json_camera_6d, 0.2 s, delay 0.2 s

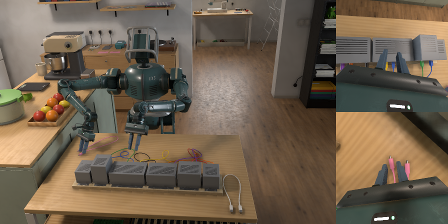R -509 230 1846, -26 96 9, -75 -26 61, 25. L -175 179 1555, -17 97 -19, -95 -11 30, 25. Base. Camera 1020, -4 -90 -44
{"right": {"position": [-0.509, 0.230, 1.846], "rotation": [-0.606, -0.092, -0.790, -0.752, -0.259, 0.606], "gripper": 0.025}, "left": {"position": [-0.175, 0.179, 1.555], "rotation": [-0.274, -0.228, -0.934, -0.946, -0.111, 0.305], "gripper": 0.025}, "base": [0.000, 0.000, 0.000]}

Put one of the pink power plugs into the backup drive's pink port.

{"right": {"position": [-0.511, 0.236, 1.846], "rotation": [-0.606, -0.094, -0.790, -0.752, -0.257, 0.607], "gripper": 0.025}, "left": {"position": [-0.175, 0.179, 1.555], "rotation": [-0.274, -0.228, -0.934, -0.946, -0.111, 0.305], "gripper": 0.025}, "base": [0.000, 0.000, 0.000]}
